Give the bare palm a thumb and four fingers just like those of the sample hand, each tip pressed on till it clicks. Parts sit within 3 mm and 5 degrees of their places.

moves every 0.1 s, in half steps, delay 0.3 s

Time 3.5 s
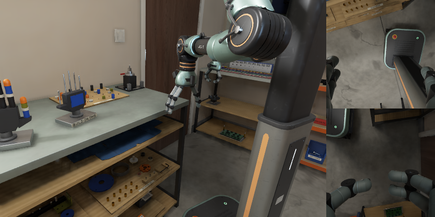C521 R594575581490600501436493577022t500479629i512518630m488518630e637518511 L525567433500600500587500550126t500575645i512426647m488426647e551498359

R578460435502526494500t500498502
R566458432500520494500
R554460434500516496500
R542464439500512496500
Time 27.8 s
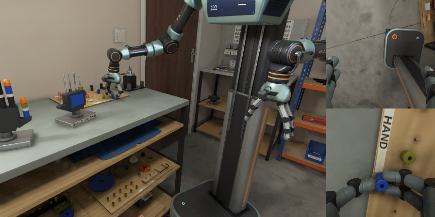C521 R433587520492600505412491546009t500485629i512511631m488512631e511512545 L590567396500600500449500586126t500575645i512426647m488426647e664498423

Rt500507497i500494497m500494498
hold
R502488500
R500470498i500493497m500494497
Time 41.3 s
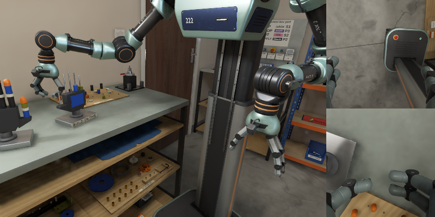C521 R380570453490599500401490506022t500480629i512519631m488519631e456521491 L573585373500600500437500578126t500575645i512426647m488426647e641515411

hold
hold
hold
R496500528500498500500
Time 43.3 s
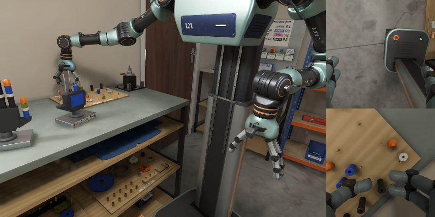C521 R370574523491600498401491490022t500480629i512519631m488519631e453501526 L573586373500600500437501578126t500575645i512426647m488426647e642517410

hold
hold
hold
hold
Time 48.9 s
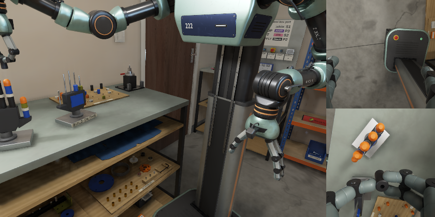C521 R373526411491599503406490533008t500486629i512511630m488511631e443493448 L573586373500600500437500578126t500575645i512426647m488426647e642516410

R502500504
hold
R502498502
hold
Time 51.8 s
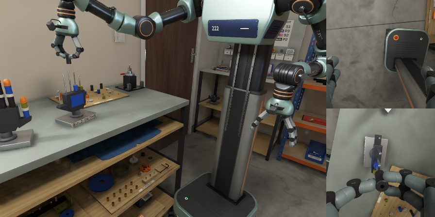C521 R409526447490599503405490530008t500486629i512511630m488511631e478494487 L610586416500600500435500576126t500575645i512426647m488426647e677517455

hold
hold
hold
hold
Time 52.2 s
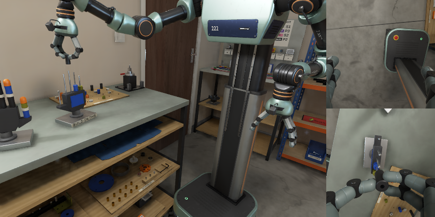C521 R409526447490600503405490530008t500486629i512511630m488511631e478494487 L610586416500600500435500576126t500575645i512426647m488426647e677516455

R498510498
R498522496502500500500
R500524496
R500520498
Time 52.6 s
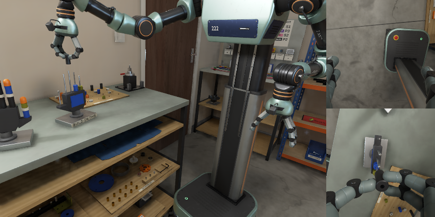C521 R409527447491600503405490530008t500486629i512511630m488511631e478494486 L609586416500600500435500576126t500575645i512426647m488426647e677516455

R502514502
R502510502
R502508502
R502508502
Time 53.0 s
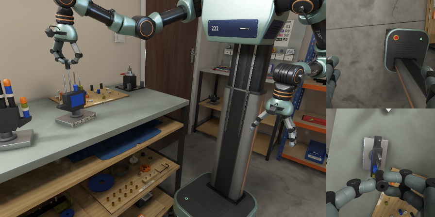C521 R408532446491599504405490530008t500486629i512511630m488511631e478494486 L609586416500600500435500576126t500575645i512426647m488426647e677516455

R502506502
hold
hold
hold
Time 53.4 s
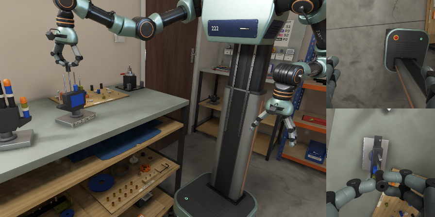C521 R408534446491599504405490530008t500486629i512511630m488511631e478495486 L609586416500600500435500576126t500575645i512426647m488426647e677516455

hold
hold
R504496502
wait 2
R502498502
hold
R502502502
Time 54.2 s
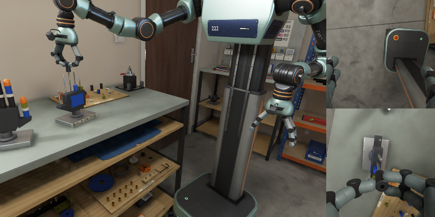C521 R408534446491599504405490530008t500486629i512511630m488511631e478495486 L609586416500600500435500576126t500575645i512426647m488426647e677516455

R502518502
R502538502
R502556502t500504498
R502562502m500495497
R502558502
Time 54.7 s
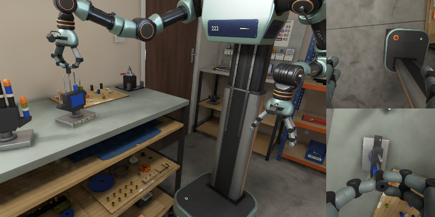C521 R408538446491599504405490530008t500486629i512511630m488511631e479497487 L610586416500600500435500576126t500575645i512426647m488426647e677516455

R502550502
R504542502
R504530502
R502516502
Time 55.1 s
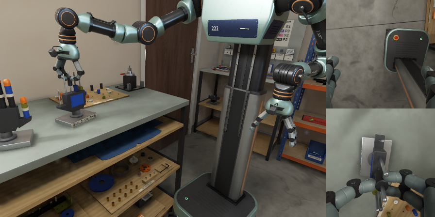C521 R408551446491599504405490530008t500486629i512511630m488511631e480500487 L609586416500600500435500576126t500575645i512426647m488426647e677516455

Rt500505498i500495498m500494497
Rm500495497
Rt500504498i500496498
Rt500503499i500497499m500497498
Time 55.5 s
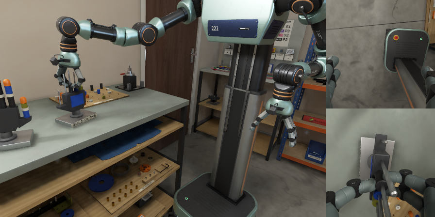C521 R408555446491599504405490530008t500486629i512511630m488511630e481500487 L609586416500600500435500576126t500575645i512426647m488426647e677516455

Rt500501500i500499500m500499500
Rt500499500i500501500m500501500
Rt500498500i500502500m500502500
Rt500496500i500504500m500504500
Rt500495500i500505500m500505500
R502498502i500506500m500506500
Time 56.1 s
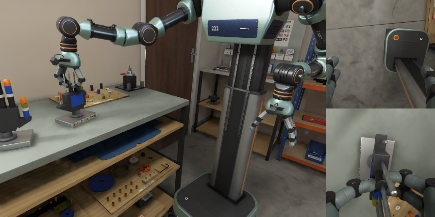C521 R408555446491599504405490530009t500485629i512512631m488511631e481500487 L610586416500600500435500576126t500575645i512426647m488426647e677516455

hold
hold
hold
R502492502
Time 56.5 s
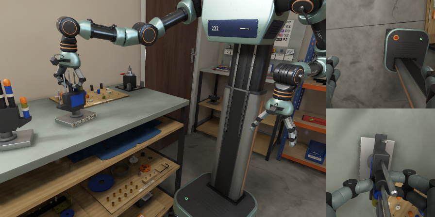C521 R408555446491599504405490530018t500481629i512517631m488516631e481501488 L609586416500600500435500576126t500575645i512426647m488426647e677516455

R502468502
R502442500
R502428500
R506434506
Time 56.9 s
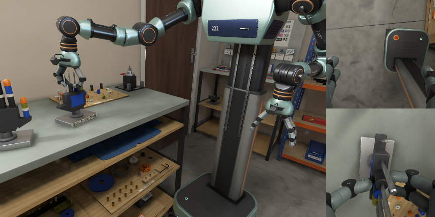C521 R408553447491599504405490530022t500480629i512519631m488519631e480501488 L609586416500600500435500576126t500575645i512426647m488426647e677517455

R511448522500502500500
R516470541500504498500
R517494565498506496500
R515512583498506496500
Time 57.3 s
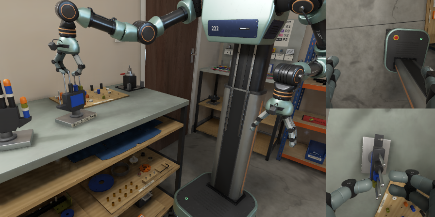C521 R409541447490599504405490530022t500480629i512519631m488519631e480499488 L610586416500600500435500576126t500575645i512426647m488426647e677516455

R510530594498508496500
R506540598498508494500
R504544600498506494500
R506546600498506496500
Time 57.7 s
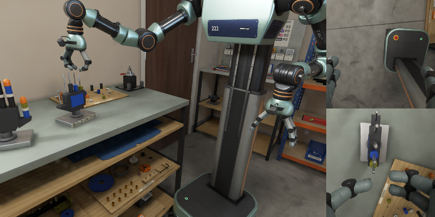C521 R412542464492600503407492535022t500480629i512519631m488519631e480510502 L609586416500600500435500576126t500575645i512426647m488426647e677516455

R508546600498506498500
R510544598498506498500
R512542599498506496500
R514542599
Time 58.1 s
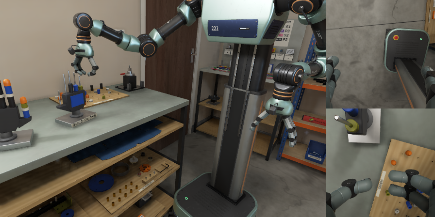C521 R413552485495600502408495539022t500480629i512519631m488519631e481516522 L609586416500600500435500576126t500575645i512426647m488426647e677517455

R514544601500504498500
R514544601500504498500
R516542601498504498500
R518542601498504498500
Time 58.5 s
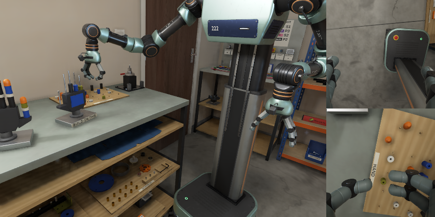C521 R415561505497600501409497542022t500480629i512519631m488519631e485516543 L609586416500600500435500576126t500575645i512426647m488426647e677517455

R518542599498504498500
R518542597
R515536587500502498500
R515534579500502498500
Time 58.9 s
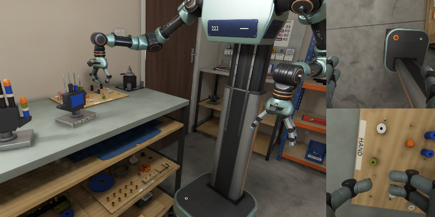C521 R419571527499600500411499545022t500480629i512519631m488519631e490509563 L609586416500600500435500576126t500575645i512426647m488426647e677517455

R511528565500502500500
R510520548
R507508524
hold
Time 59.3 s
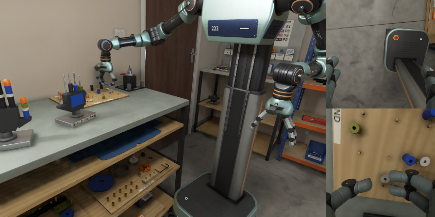C521 R421578542500600500411500546022t500480629i512519631m488519631e492504571 L609586416500600500435500576126t500575645i512426647m488426647e677517455

R502498500
hold
hold
hold
R502498498
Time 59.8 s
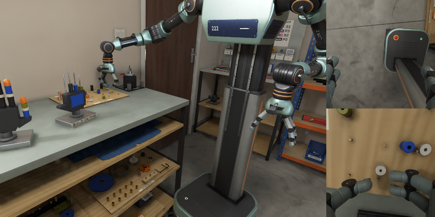C521 R422580547500600500411500546022t500480629i512519631m488519631e493500575 L609586416500600500435501576126t500575645i512426647m488426647e677517455

R502498496
hold
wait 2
R502516496
R502536494
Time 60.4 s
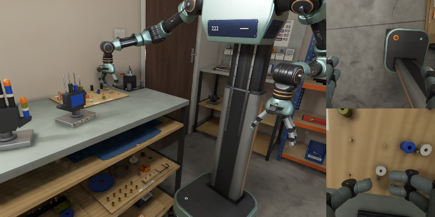C521 R422580546500600500411500546022t500480629i512519631m488519631e493501575 L609586416500600500435501576126t500575645i512426647m488426647e677517455

R502542494
R500536498
R502526500
R502516498
